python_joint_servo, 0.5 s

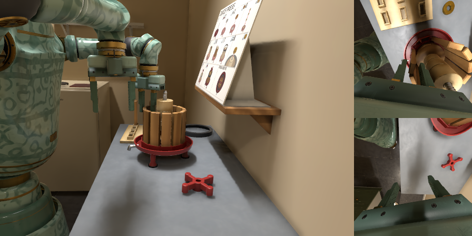R joints 124 53 -98 131 -117 116 -70, 394 -227 230, 4 -12 -99, 95 30 0, 76. L joints 107 18 -92 99 128 -106 -3, 473 27 170, 0 -1 -100, 88 -47 0, 32. Torso joints 244. Base. Camera 485 -851 362, 10 96 -24, 99 -10 4
right.servo_j([2.162, 0.933, -1.719, 2.282, -2.037, 2.031, -1.225])
right.gripper.move(0.076)
left.servo_j([1.859, 0.309, -1.613, 1.728, 2.236, -1.857, -0.050])
left.gripper.move(0.032)
torso.move(0.244)
base.move(0.000, 0.000, 0.000)

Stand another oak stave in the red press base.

left.servo_j([1.909, 0.321, -1.608, 1.736, 2.288, -1.879, -0.035])
